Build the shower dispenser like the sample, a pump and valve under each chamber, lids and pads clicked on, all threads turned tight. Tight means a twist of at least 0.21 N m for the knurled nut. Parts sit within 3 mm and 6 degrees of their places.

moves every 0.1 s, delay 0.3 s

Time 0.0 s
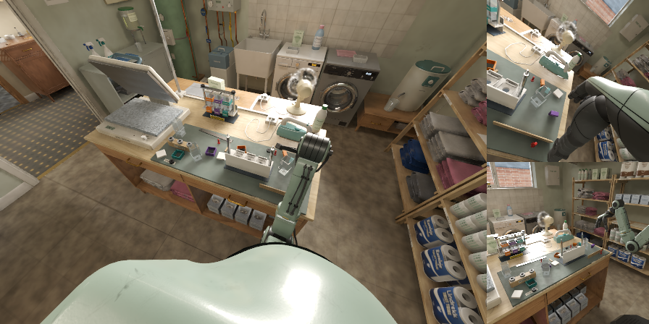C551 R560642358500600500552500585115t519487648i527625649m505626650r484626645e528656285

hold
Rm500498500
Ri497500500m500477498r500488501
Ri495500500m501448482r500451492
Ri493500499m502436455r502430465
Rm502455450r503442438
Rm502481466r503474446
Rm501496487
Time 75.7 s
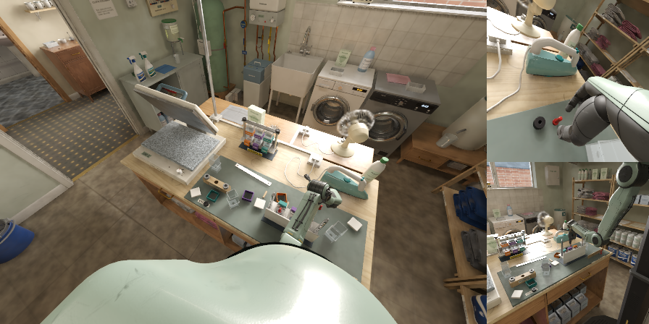C551 R608716352499600502599500514021t519528648i520584650m507552589r487549580e530661272

hold
hold
hold
R500508500499500499500t500501501i500498500
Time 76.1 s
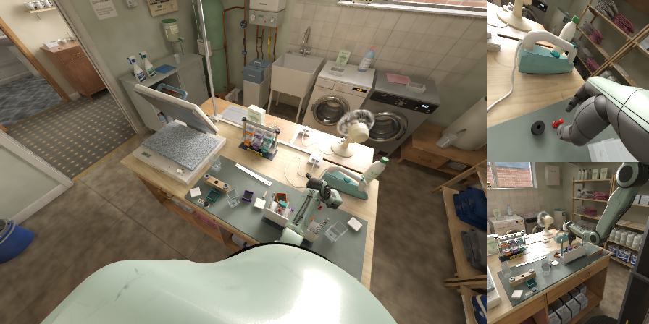C551 R609718352500600501600500509021t519528648i520584650m507552589r487549580e531660274

R500516500t500504500i500495500
R500518500499501500500t500505500i500495500
R500515500t500505500i500494500
R500512500t500504500i501494500
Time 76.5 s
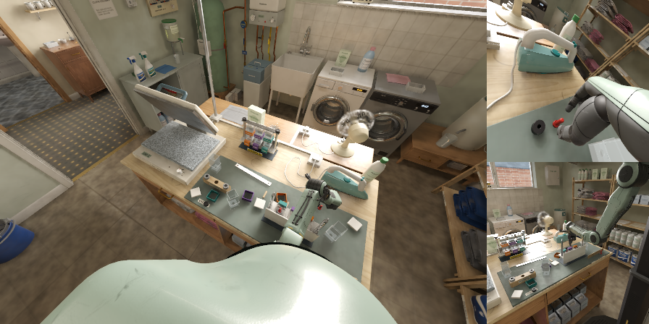C551 R609721352500600500600500509019t519530649i520582650m507552589r487549580e531660274

R500509500t500504500i501494500
Rt500504500i501494500
R500501500t500504500i500494500
Rt500504500i500494500
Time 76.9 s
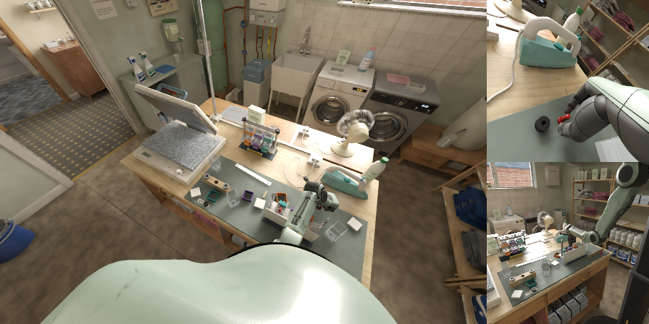C551 R610727352500600499600500509010t520535649i521575650m507552589r487549580e531659275

Rt500504500i501494500
Rt500504500i501494500
Rt500501500i501497500
Rt500506498i501493497m501500499r500500499
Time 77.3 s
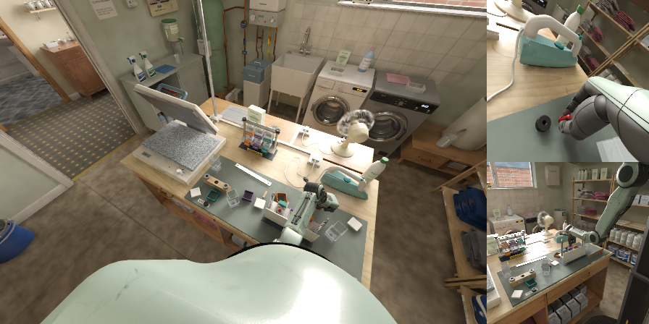C551 R610727352500600499600500509001t520540649i522568651m507552589r487549580e531659275

Rt501512496i502488495m501500496r500500496
R500498500t502516495i502485494
R500496500m500500496r500500496
R500494500m500500496r500500497
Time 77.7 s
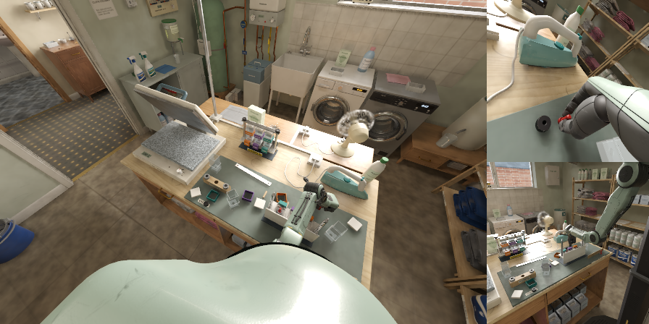C551 R610727352500600499600500509000t519541649i522566650m508552588r487549579e531659275

R500493500m500500496r500500497
R500494500m500500496r500500497
R500496500m500500496r500501497
R500498500
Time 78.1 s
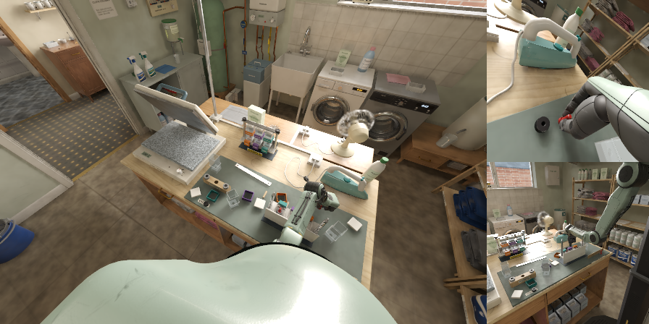C551 R610725352500600499600500509000t519542648i522566650m508552583r487549574e531659275

Rm500501497r500501497
hold
hold
R493492501500498500500m500501499r500501498
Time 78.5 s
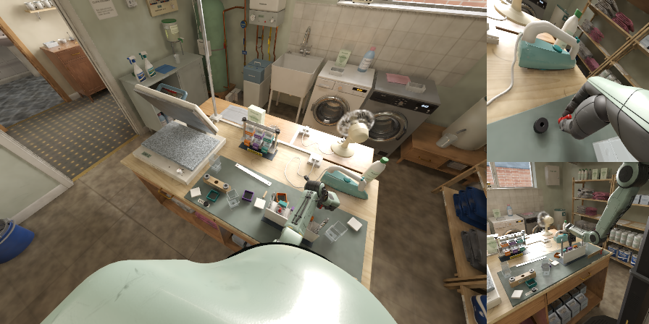C551 R610724352500600499600500509000t519542648i522566650m508553578r487550570e531660275

R485484503500497501500
R475482506500495501500
R465485508500493502500
R454488511500490502500
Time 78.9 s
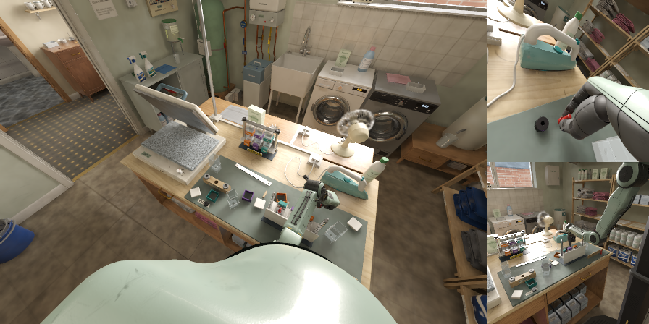C551 R607721353500600499599500510000t519542648i522566650m508554576r487551568e530660274

R447489513499489503500
R444489513499488503500
R442489514499488503500
R442490514499488503500
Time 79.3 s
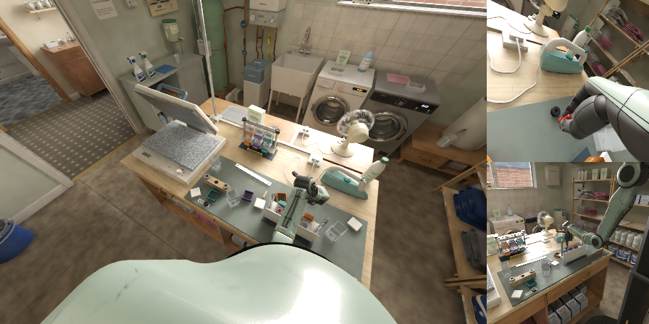C551 R587714357497600499597503524000t519542648i522566650m508554576r487551567e522663270

R442489514499488504500
R442489514498488504500
R442490514498488504500
R441493515499487503500
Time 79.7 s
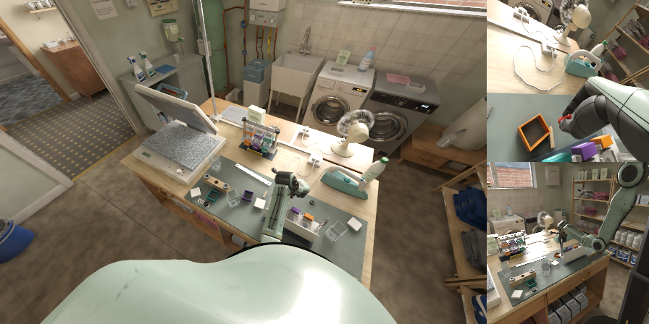C551 R562709363494600497591506541000t519542648i522566650m508554576r487551567e516665267

R441496515499487503500
R441498515498488503500
R440499515498488504500t503515496r500501500
R440500515498487504500
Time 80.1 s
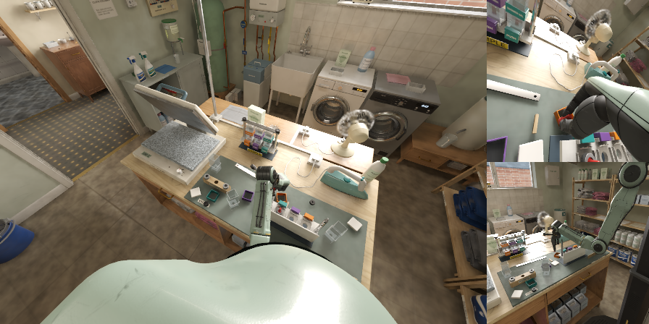C551 R536706369492599493581510558000t519542648i522566650m508554576r487551567e510665268

R441500515498487503500
R441500515498488503500
R441500514498488503500
R445500513498489502500
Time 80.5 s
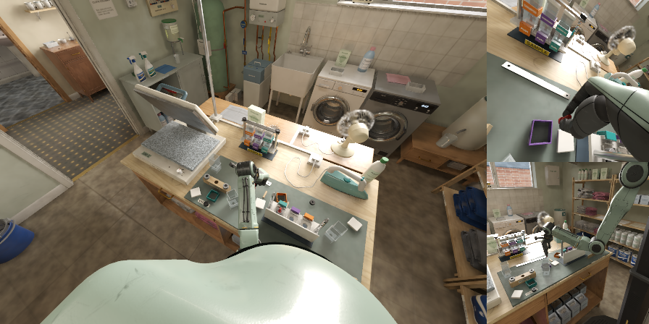C551 R510706375490599488568515571000t520542649i522566650m508554576r487552567e505663273

R450501513499490502500
R459505511499491502500
R468508507499493502500
R480510505499496502500
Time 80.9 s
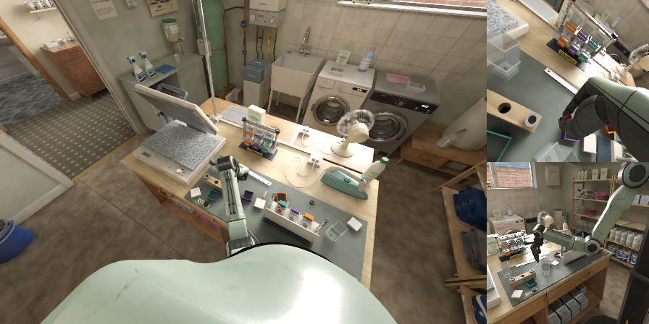C551 R485706380490598484555519581000t520542649i522566650m508554576r487552567e498660280

R490511503500498501500
R496507501
hold
hold
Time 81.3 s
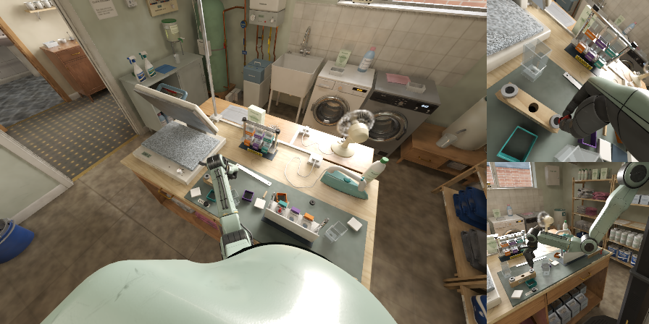C551 R476710383490598481549522585000t520542649i522566650m508554576r487552567e495658284

hold
hold
R501503501497500502500
R502505501495500504500
R503505501
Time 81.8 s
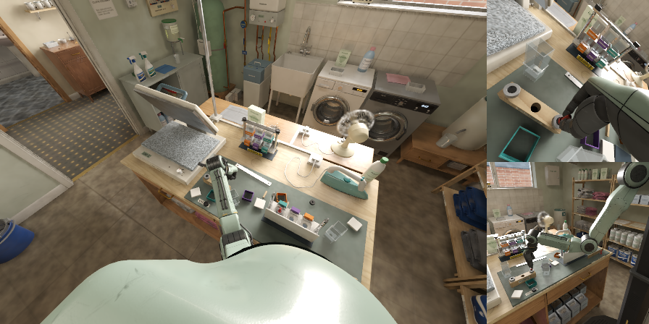C551 R475711383490598482548521585000t520542649i522566650m508554576r487552567e495658283

R502504500499500501500
R501502501
R501500502t504515495
R502500503
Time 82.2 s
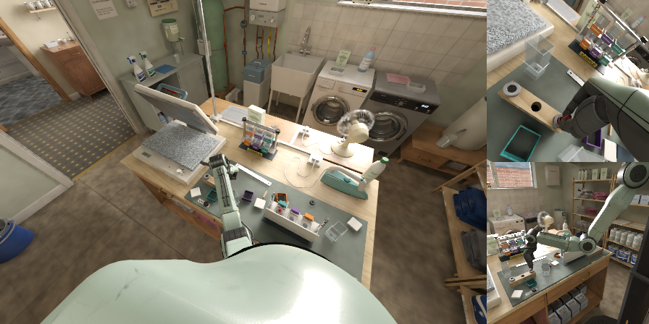C551 R476713383486596477547527584000t520542649i522566650m508554576r487552567e495657285

R502500503
R500499500504500497500
R498499497509500494500
R497500495512500493500
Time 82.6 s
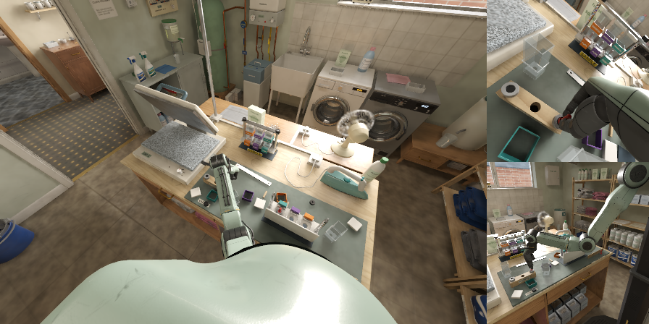C551 R476713384486596477547527584000t521542649i522566650m508554576r487552567e496657287

R497500494513500493500
R498501495512500494500
R497502495509500495500
R498502496505500497500
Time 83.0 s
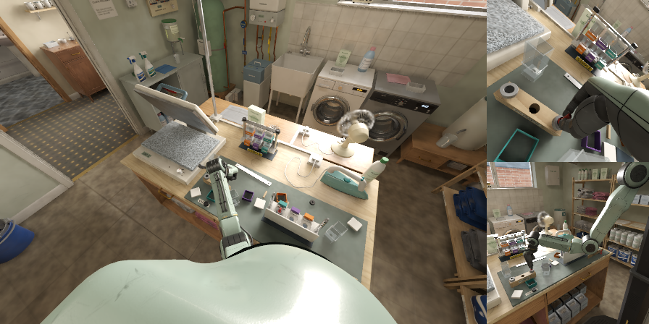C551 R476713383494599490549512586000t521542648i522566650m508554576r487552567e495661278

R499502498503500499500t501514495
hold
R500502499
R500502500
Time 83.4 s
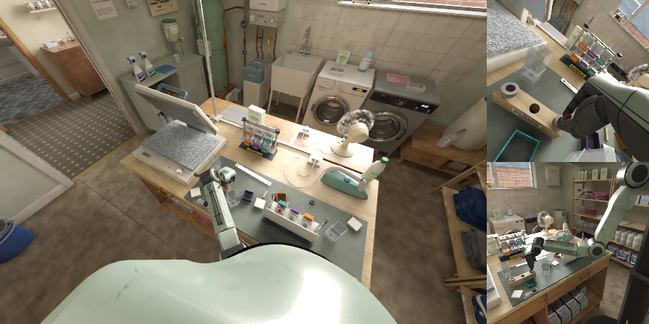C551 R475713382500600502549498587000t521543648i522566650m508554576r487552567e495663272

hold
hold
R500501500t501510497i502488496
R500500500t501503499i501496499
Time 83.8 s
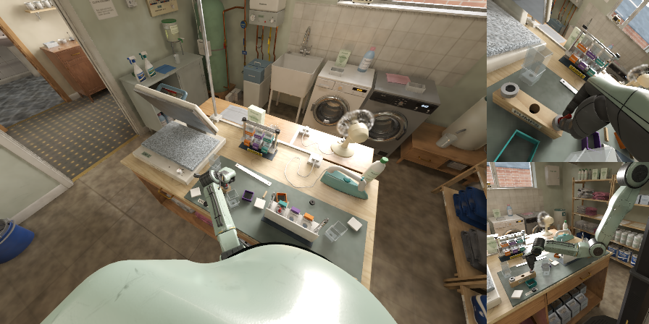C551 R475714382500600503549497587000t521543648i522566650m508554576r487552567e495663272

Rt500499500i500501500
hold
R500500500t500499500
R500498500i500501500
R500493500t500497500i499503500
R500489500499500500500t500494500i499507499m500499503r500498503
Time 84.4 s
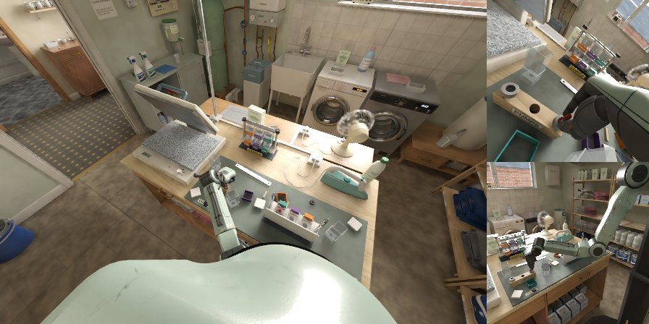C551 R475714382500600503549498587002t521541648i522568651m508554576r487552567e495663272

R500487501m500499504r500497507
R501487501499500500500t499498500m500499509r500497508
R500490500498500500500t499501500m500500506r500499507
R500495500t499502500m499501505r500500505
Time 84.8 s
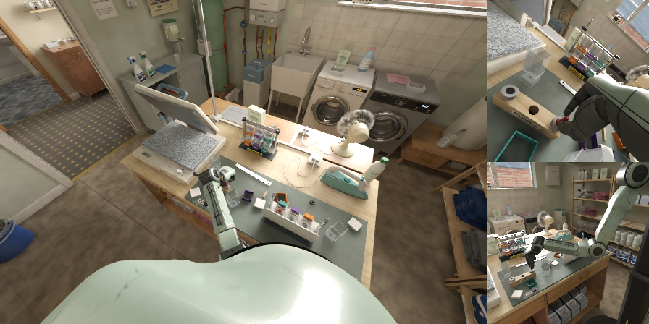C551 R475709382500600502549498587009t520535648i521574650m508553579r487550571e495662273

Rm499500503r500500504
Rm500500503
hold
Rm500500502
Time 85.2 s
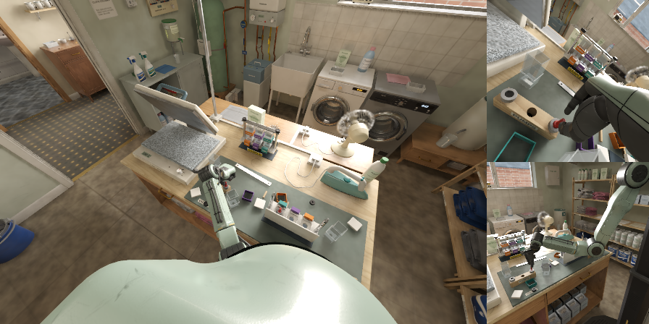C551 R475707382500600500549500587009t519536648i521576650m508553586r487549578e495662274

hold
Rm500499502
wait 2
Rt500502500i500498500
Rt500504500i500497500
Ri500497500
Rt500503500i500496500
Rt500503500
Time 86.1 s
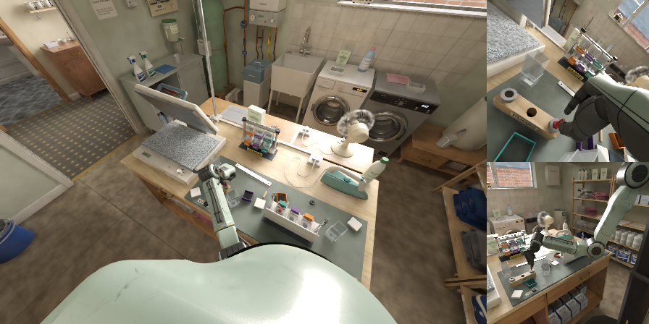C551 R475707382500600500549500587007t519538648i521575650m508552590r487549580e495662274

Rt500503500i501496500
Rt500503500i501496500
Rt500503500
Rt500503500i500496500
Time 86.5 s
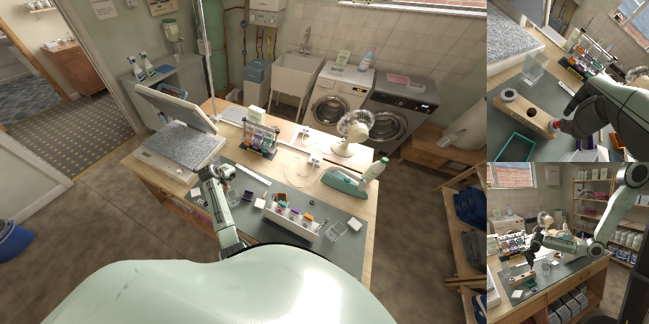C551 R475707382500600500549500587000t520542648i521570650m508552590r487549580e495662274

Rt500503500i500496500
Rt500503500i500496500
Rt499503500i500497500
Rt499504500
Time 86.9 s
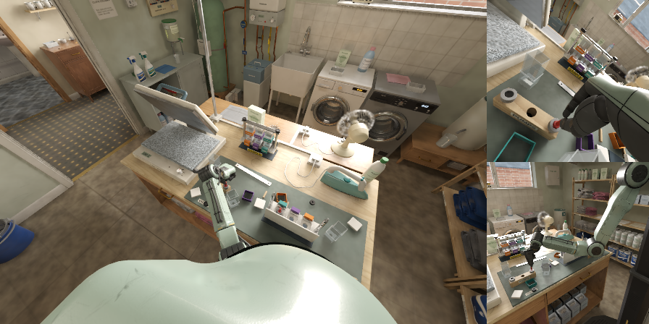C551 R475707382500600500549500587000t520546648i522566650m508552590r487549580e495662274

R501502499t500502499i501497499m500500499
R501504499t501504499i501495499m500500497r500500498
R500505499i501495499m500500496r500500496
R500506499t501506498i501493498m500500496
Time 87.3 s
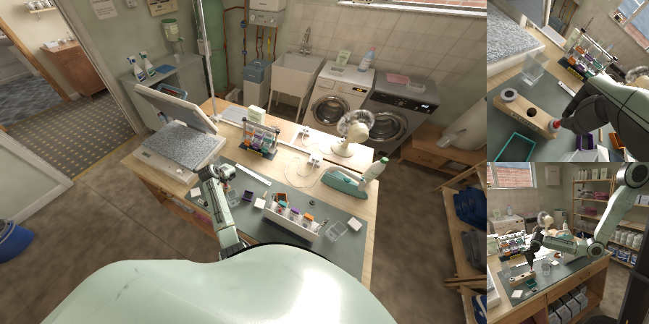C551 R475707382500600500549500587000t519548649i522564651m508552590r487549580e495662274

R499508499r500501497
R499509499m500500498
R498511499i501493498
R499513499t501506499
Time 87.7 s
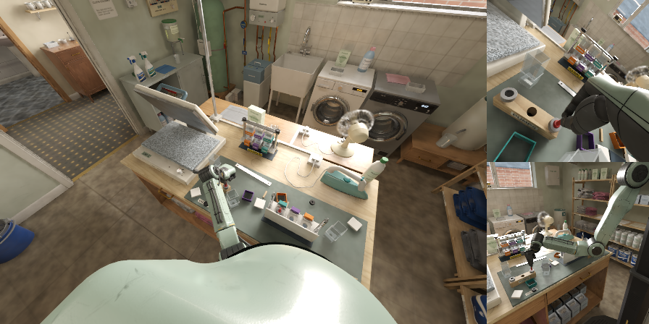C551 R475708382500600500549499587000t519548648i523562650m508552585r487549576e495662274

R500513499
R500514498
hold
R501509498t501504499i501496499
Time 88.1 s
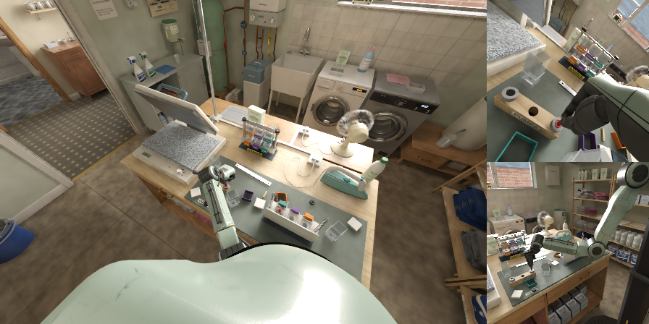C551 R474709383500600501549499587000t519549648i523561650m508552584r487550575e495662274

R501505498t501507498i501493498
R501502498
R501499499499500500500t501505499i500496499
R500496499i500495498m500500501r500499501
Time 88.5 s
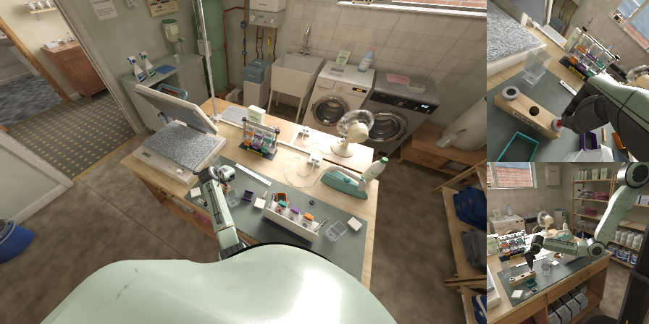C551 R474710382500600501549499587000t519549649i523562650m508552584r487550575e495662274

R500493500i500496499
R500494500t501502499i500501500m500500502r500499502
R500497500t501503499m500500503r500500502
Rt501504499m500500503r500500503
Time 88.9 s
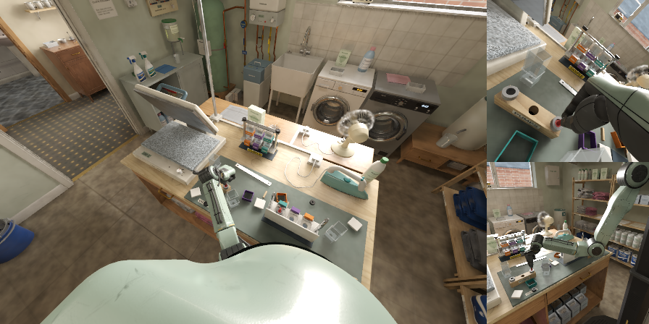C551 R474709381500600500549500587000t518547649i523561650m508552584r487549575e495662273

Rt501506499i500499500
Rt502504499i500501500m500500502
Rt502505499i500499500r500500501
Rt502507498i501496499m500501500
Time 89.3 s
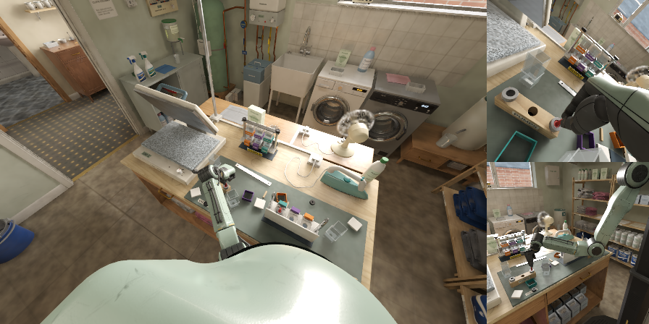C551 R474707381500600500549500587000t518547649i523561650m508552588r487549578e495662274

Rt501506499i500498500m500500498r500500499
Rt501505499i500497499
Rt501503499i500498499m500500499
Rt501501499i501500500m500500501
